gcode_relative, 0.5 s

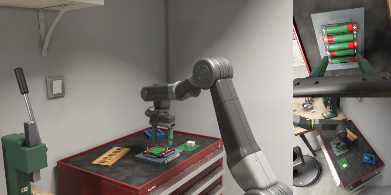R 591 -215 66, 1 0 -100, 100 -2 1, 72. Base. Camera -187 872 492, 61 -77 -17, -79 -62 -3

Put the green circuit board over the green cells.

G91 G1 X-22.3 Y-67.9 Z10.4 A9.4 B-12.7 C-34.3 S45.4
